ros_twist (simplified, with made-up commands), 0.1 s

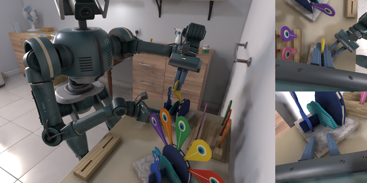R 417 119 34, 39 83 -40, 90 -43 0, 28. L 501 100 213, 4 -42 -91, -100 -9 0, 3. Base. Camera 797 -423 506, -61 63 -47, 71 70 1

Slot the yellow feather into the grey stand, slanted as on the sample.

right_twist: {linear: {x: 0.000, y: 0.000, z: 0.000}, angular: {x: 0.00, y: 0.00, z: 0.00}}
right_gripper: {position: 0.028}
left_twist: {linear: {x: 0.000, y: 0.013, z: -0.026}, angular: {x: 0.00, y: 0.00, z: 0.00}}
left_gripper: {position: 0.000}
cmd_vel: {linear: {x: 0.000, y: 0.000}, angular: {z: 0.00}}
